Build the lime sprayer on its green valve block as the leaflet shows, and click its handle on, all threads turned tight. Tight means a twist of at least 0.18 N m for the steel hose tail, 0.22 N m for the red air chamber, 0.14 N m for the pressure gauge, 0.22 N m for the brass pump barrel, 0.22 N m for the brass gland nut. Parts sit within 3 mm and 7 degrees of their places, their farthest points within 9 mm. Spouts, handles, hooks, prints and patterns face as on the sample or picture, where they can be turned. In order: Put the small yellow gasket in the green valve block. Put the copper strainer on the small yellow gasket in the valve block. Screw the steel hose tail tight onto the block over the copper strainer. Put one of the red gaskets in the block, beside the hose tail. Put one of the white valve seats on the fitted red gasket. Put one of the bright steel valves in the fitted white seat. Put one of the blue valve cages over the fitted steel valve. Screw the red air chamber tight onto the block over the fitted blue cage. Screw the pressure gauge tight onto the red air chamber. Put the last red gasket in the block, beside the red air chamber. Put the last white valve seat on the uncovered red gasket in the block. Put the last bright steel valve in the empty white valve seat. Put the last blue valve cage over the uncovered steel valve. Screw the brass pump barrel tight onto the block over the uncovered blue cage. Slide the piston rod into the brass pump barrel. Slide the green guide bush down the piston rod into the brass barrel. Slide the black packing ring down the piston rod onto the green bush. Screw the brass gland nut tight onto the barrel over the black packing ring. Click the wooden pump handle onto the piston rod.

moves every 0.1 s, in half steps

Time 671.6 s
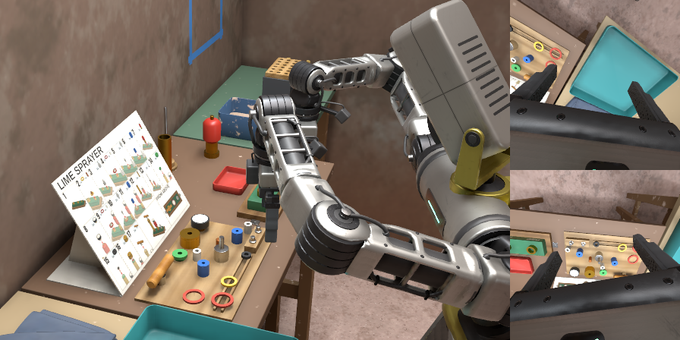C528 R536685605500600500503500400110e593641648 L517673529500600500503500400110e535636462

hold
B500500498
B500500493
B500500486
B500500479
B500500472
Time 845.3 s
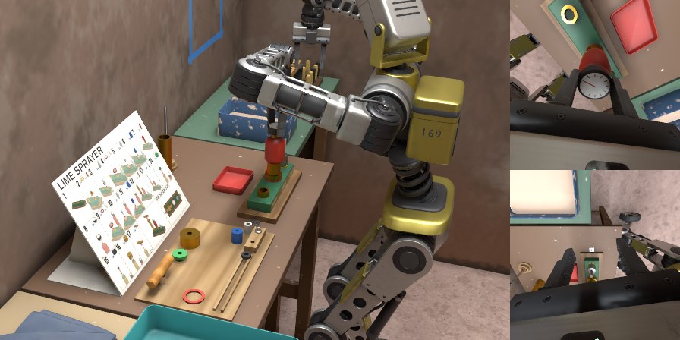C528 R552682765500600500600500492064e615652791 L526704695500600500455500589046e507640625

L502500501498616499500
L502500501500616500500e497512501
L502500501498614499500
L502500501498614499500
L503500499500614500500
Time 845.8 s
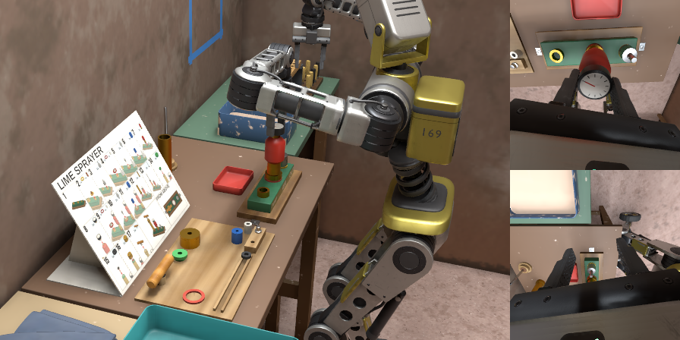C528 R553682765500600500600500492064e615652791 L526704695500600500563500577046e506645625

L503500499500616500500e497514501
L503500499500616500500
L503500499500614500500e499508502
L501500498500606500500
L500500500500568500500
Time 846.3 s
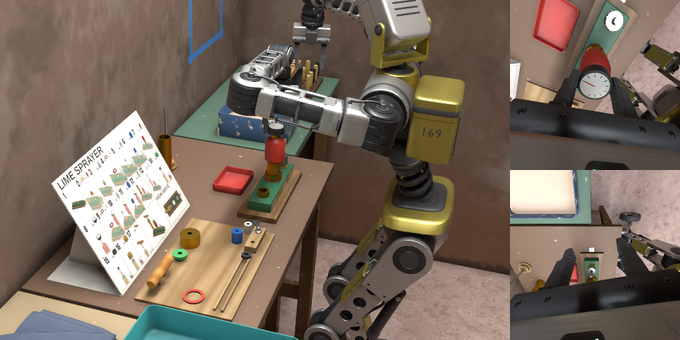C528 R553682765500600500600500492064e615652791 L526704695500600500599500490046e505648625

L500500500500526500500
hold
hold
L501500498500500500510
L500500500500500500509
L500500500
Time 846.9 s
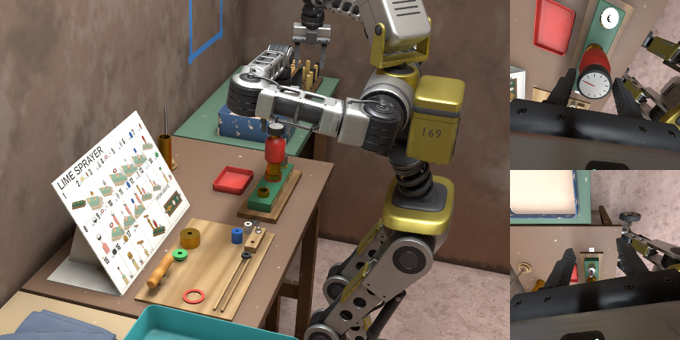C528 R553682765500600500600500492064e615652791 L527704695500600500599500485056e505649625

hold
L500500500500492500500
L500500500500454500500
L500500500500412500500e503484502
L500500500500390500500
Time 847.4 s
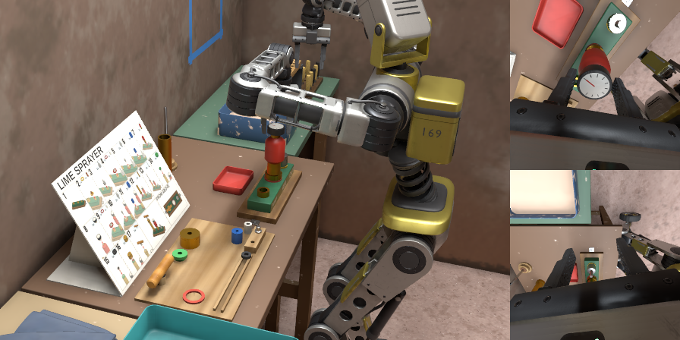C528 R553682765500600500600500492064e615652791 L526704695500600500598500517055e505648625

L500498500500386500500
L500500500500386500500
L500500500500386500500e503486502
L500500500500386500500
L500500500500386500500e504480500
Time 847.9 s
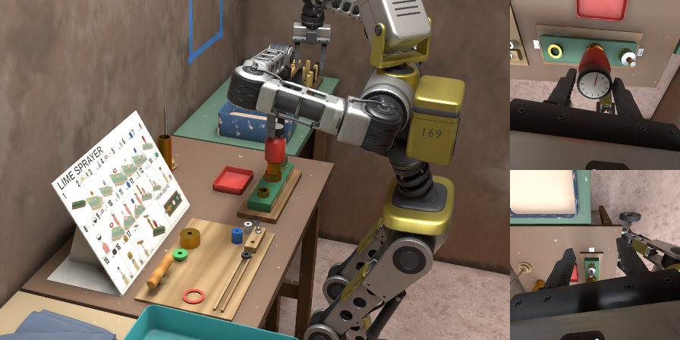C528 R553682765500600500600500492064e615652791 L526704695500600500535500594055e506644625

L500500500498386499500
L502500501500384500500
L500500500500384500500e506478499
L501500498500386500500
L500498500500386500500
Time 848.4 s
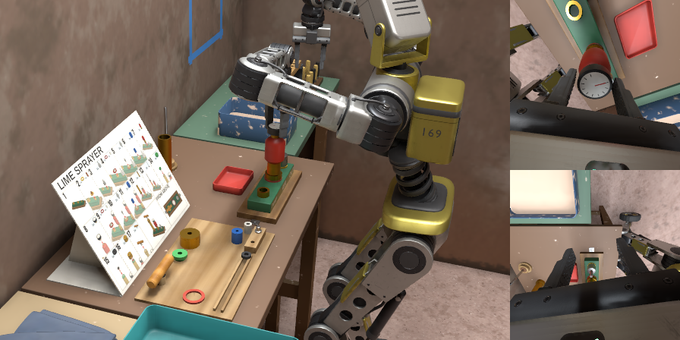C528 R553682765500600500600500492064e615652791 L526704695500600500445500583055e507639626

L502500501500386500500e506482502
L500500500500386500500
L500500500500386500500e508478503
L500500500500386500500
L500500500500386500500e511474502
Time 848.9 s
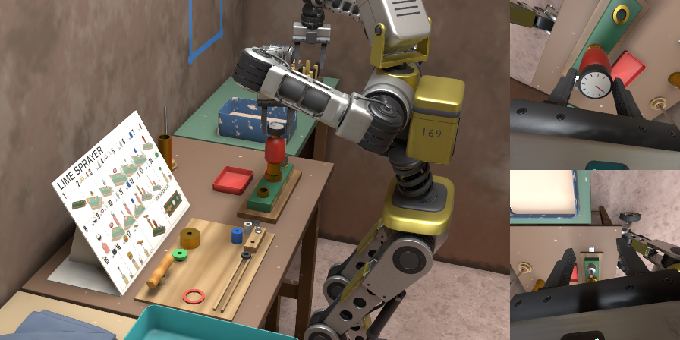C528 R553682765500600500600500492064e615652791 L527704695500600500400500494055e509634626

L500500500501384498500
L500500500500384500500
L500500500500386500500e513472506
L500500500500394500500
L500500500500432500500
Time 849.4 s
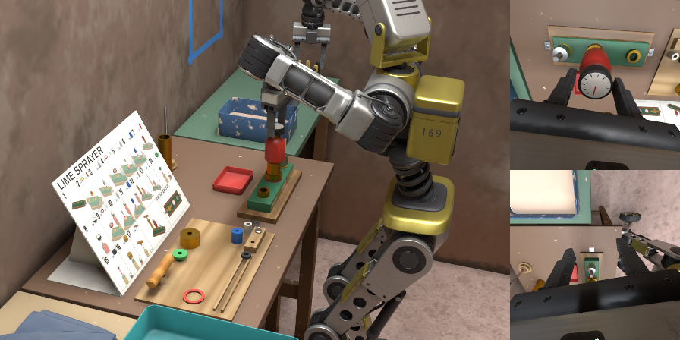C528 R553682765500600500600500492064e615652791 L527704695500600500463500407055e512627627

L500500500500474500500
hold
L500500500500500500481
hold
hold
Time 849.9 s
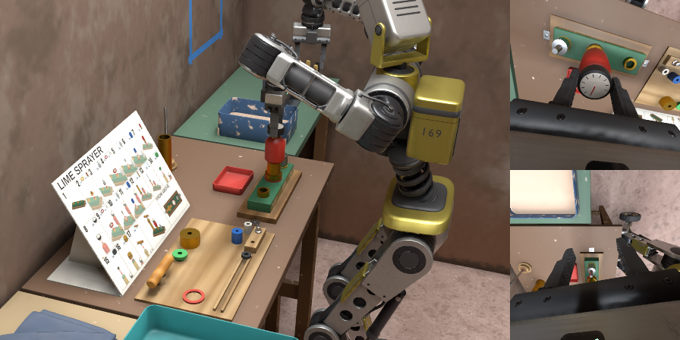C528 R553682765500600500600500492064e615652791 L527704694500600500474500403046e513627627

hold
L500500500500508500500
L500500500500548500500
L500500500501590498500e490520496
L499500502501610498500
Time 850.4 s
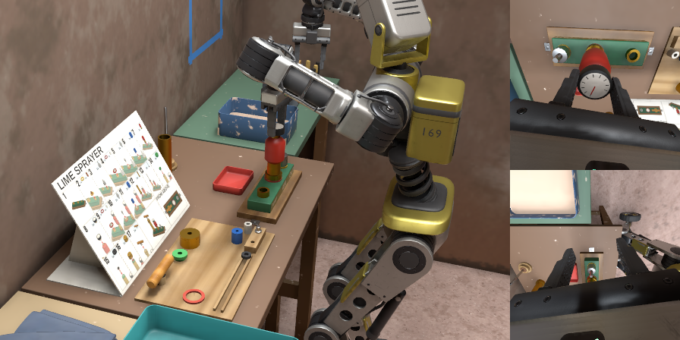C528 R553682765500600500600500492064e615652791 L527704694500600500444500417046e512629627

L499500502500614500500
L501500503500614500500e489524495
L501500503501614498500
L501500503501614498500e491524499
L501500503500614500500
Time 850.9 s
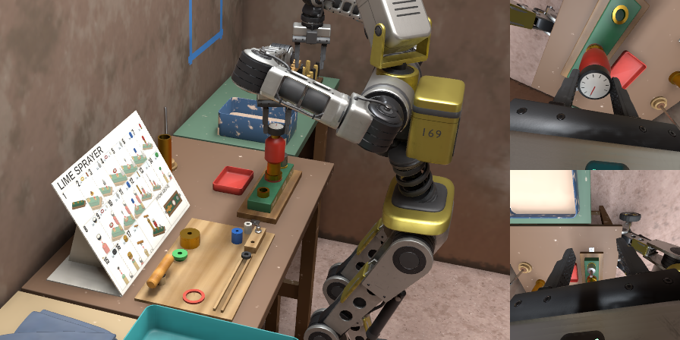C528 R553682765500600500600500492064e615652791 L526704694500600500400500506046e509635626

L502500501500616500500e493522500
L502500501501616498500
L502500501500614500500e496516500
L502500501500614500500
L502500501498616499500
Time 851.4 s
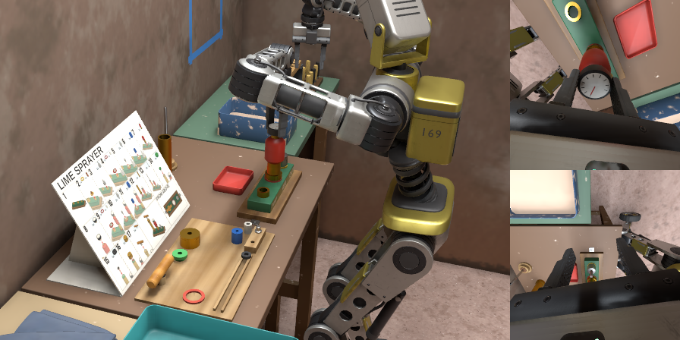C528 R553682765500600500600500492064e615653791 L526704694500600500455500589046e507641625

L502500501498616499500e496516502
L502500501498614499500
L502500501498614499500
L503500499498614499500e497512501
L503500499498614499500
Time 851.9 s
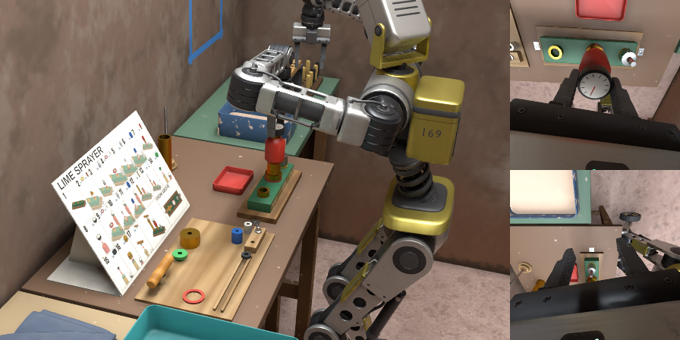C528 R553682765500600500600500492064e615652791 L526704695500600500546500589046e506645625

L503500499498616499500
L503500499500616500500e499510502
L502500501500618500500
L502500501500612500500
L502500501500574500500
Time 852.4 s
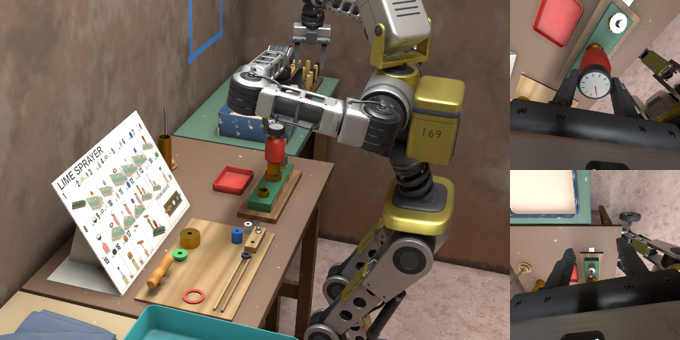C528 R553682765500600500600500492064e615653791 L526704695500600500600500498048e505649626

hold
hold
hold
L501500498500504500510
hold
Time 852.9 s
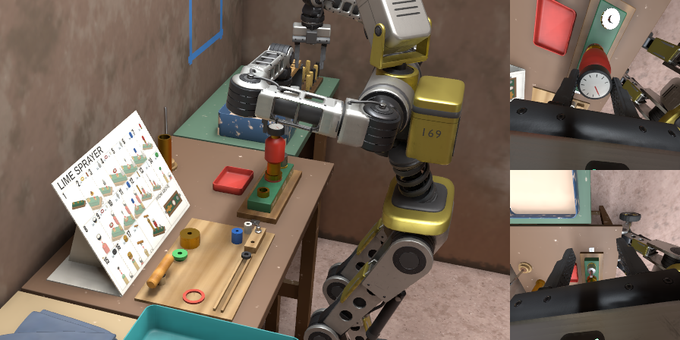C528 R553682765500600500600500492064e615653791 L526704695500600500599500486048e505649626

hold
hold
L499488502
L499464502
L494450494500494500500
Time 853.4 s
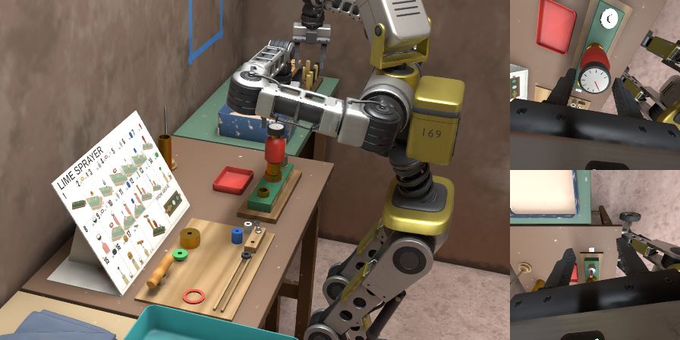C528 R553682765500600500600500492064e615653791 L527701695500600500599500485056e505648626

L487454483500484500500e503468481
L474470467500474500500e499476464
L462488452500466500500
L453500440500462500500
L451504436500462500500
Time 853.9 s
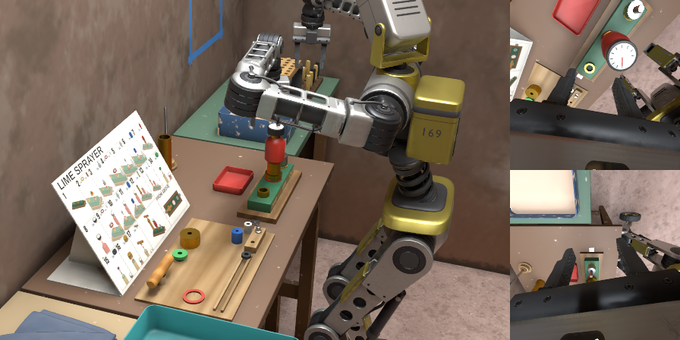C528 R553682765500600500600500492064e615652791 L517694683500600500599500513056e505644614

L455504443498466499500
L464502456498474499500
L476502471500484500500
L490502486500492500500
hold
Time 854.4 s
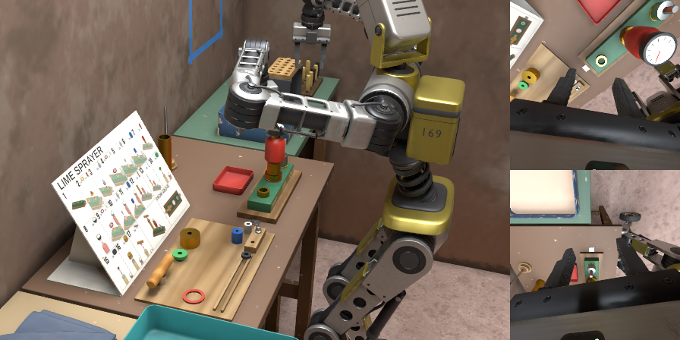C528 R553682765500600500600500492064e615652791 L511695675500600500595500530056e505646603

hold
B500500501
B502500509
B504500525
R497500498 L498500499 B507500542
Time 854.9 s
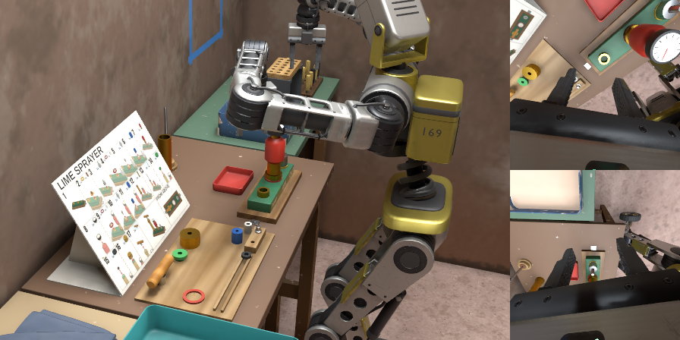C528 R547682763500600500600500497064e610652791 L509695671500600500594500534056e506645600

B509501556
L499500497 B510501564
B510501568
R500500500 B510500565
B509500557
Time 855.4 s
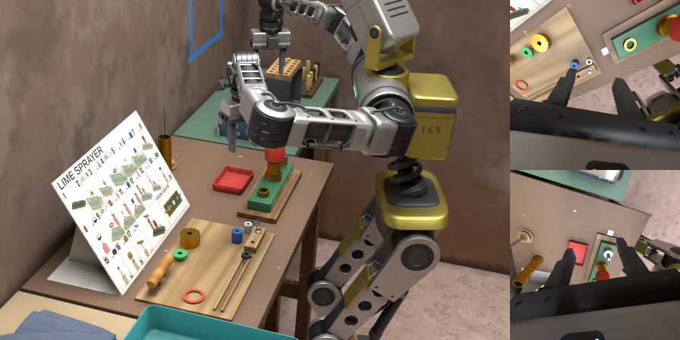C528 R519682747500600500598500520064e575652789 L504695649500600500584500555056e517646580

B507500543
B504500527
hold
R502500504 L501500503
hold
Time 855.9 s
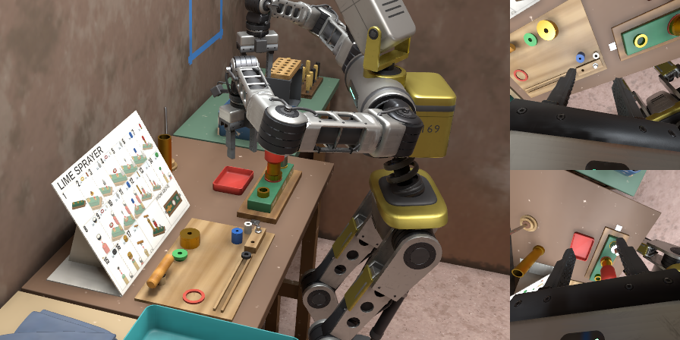C528 R512682742500600500596500527064e562652787 L504695643500600500580500560056e523646573

L499500502
hold
hold
L495510482500494500508
L487524461499486502500
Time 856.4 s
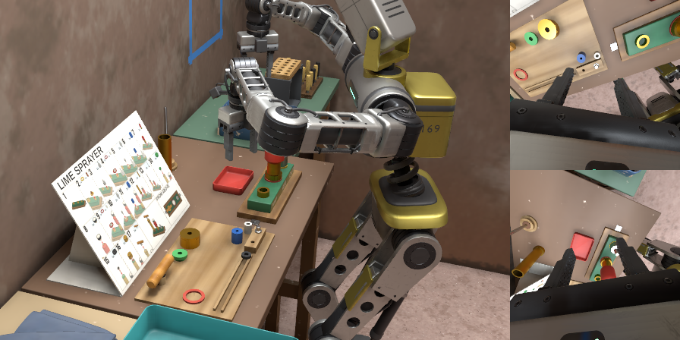C528 R512682742500600500596500527064e562652787 L503695642500600500579500561064e523646572

L479540440500478500500
L474548425500472500500
L471552415500468500500
L472554414500468500500
L471554411500468500500e539524449
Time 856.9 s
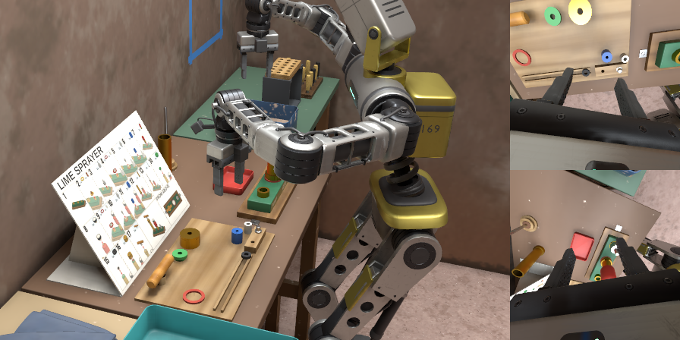C528 R512682742500600500596500527064e562652787 L496709620500600500559500581064e530654558

L471554411499468502500e540516455
L470554413499468502500
L470554413500468500500
L470554413500468500500
L470556413500468500500
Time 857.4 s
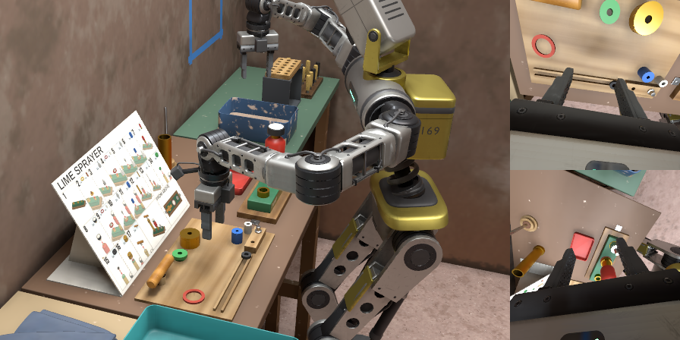C528 R512682742500600500596500527064e562653787 L487724596500600500532500595064e540660548

L470554413500468500500
L472554414499468502500
L472552416499470502500e513510491
L475548423500472500500e504508498
L479538440500478500500e499512502
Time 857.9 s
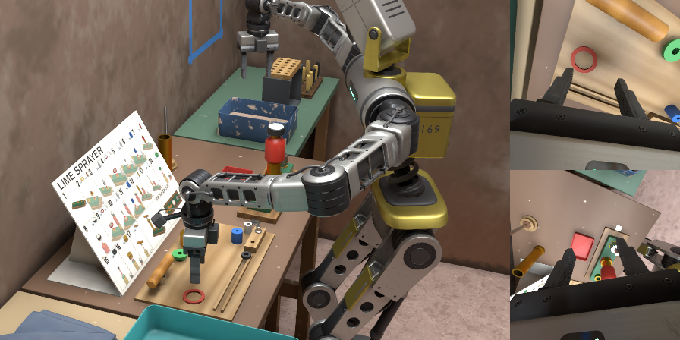C528 R512682742500600500596500527064e562652787 L480738575500600501505499600064e544664545

L487526461499486502500
L493512481499494502500
hold
L500500500
hold
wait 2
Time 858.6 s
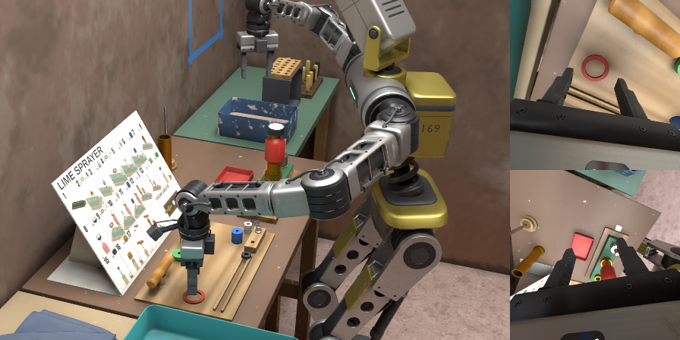C528 R512682742500600500596500527064e562652787 L479740571500600500501500600064e544666545

L499522502
L497544501500498500500
L498548499
L500536500
L500520500
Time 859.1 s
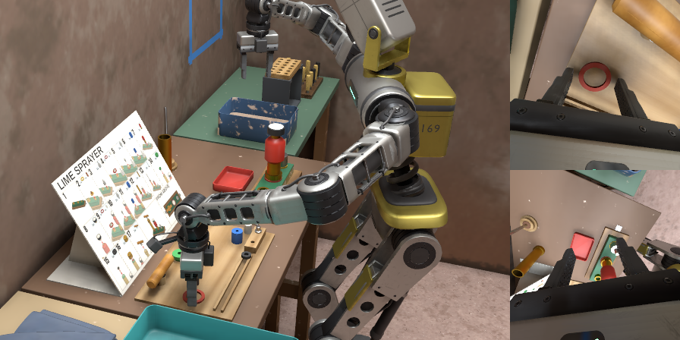C528 R512682742500600500596500527064e562652787 L478749571500600500500500600064e542669547

hold
hold
L500498500500500500481
hold
hold
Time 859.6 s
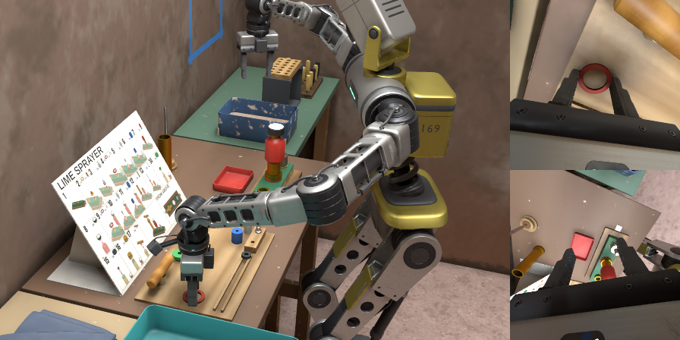C528 R512682742500600500596500527064e562652787 L478749571500600500500500600048e542670547

L500500500500500500496
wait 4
L499492502
L501484503
L504472512500502500500
L512466526500504500500
L523472554500506500500
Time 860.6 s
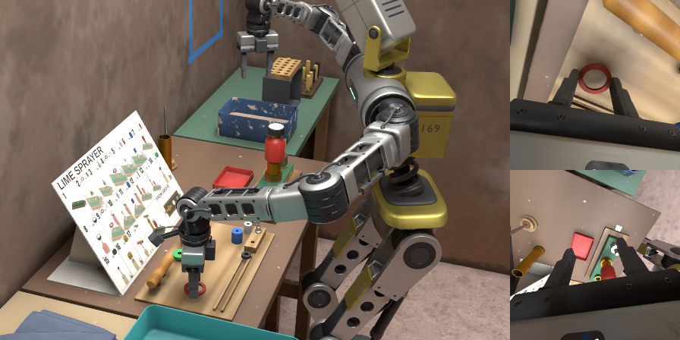C528 R512682742500600500596500527064e562652787 L480744574500600500502500600048e543668546

L531482579500506500500
L536488593500506500500e487494509
L538488597501506498500e479488515
L540488598501508498500e477494518
L539486600500508500500e473502523
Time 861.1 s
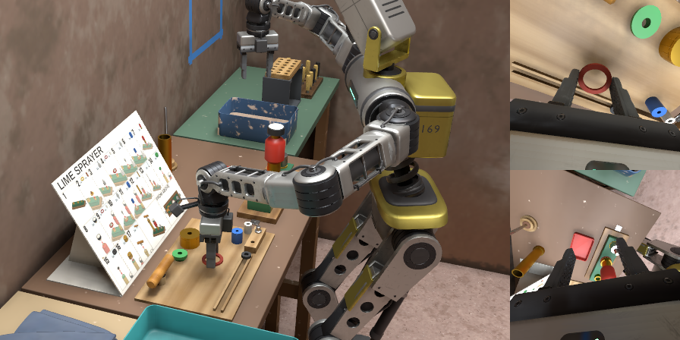C528 R512682742500600500596500527064e562652787 L489740597500600500508500600048e539666549

L539486600500508500500e465500533
L540488598501508498500
L540488598501506498500
L539488600500506500500
L539486600500508500500
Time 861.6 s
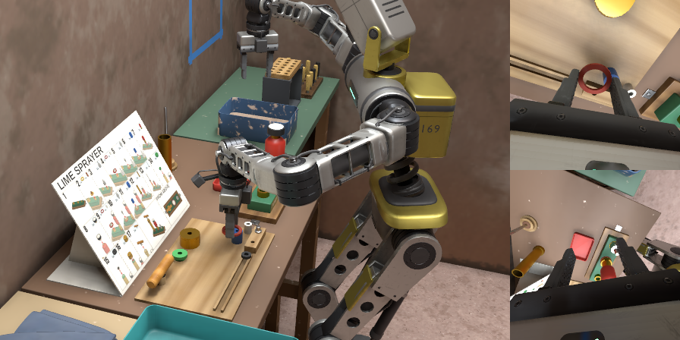C528 R512682742500600500596500527064e562652787 L500737623500600500514500599048e530667560

L539486600500508500500
L539488600500508500500
L540488598500508500500e460500574
L540486598501506498500e463494581
L540486598501506498500
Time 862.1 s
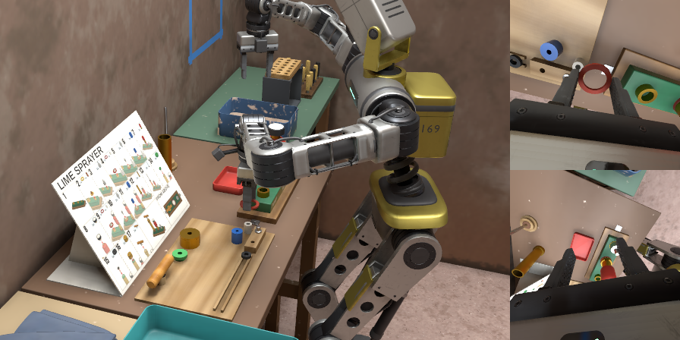C528 R512682742500600500596500527064e562652787 L510733650500600500521500598048e519667579

L537488594500508500500
L534490588502508501500
L527492569
L518494547500502500500
L508496521500502500500
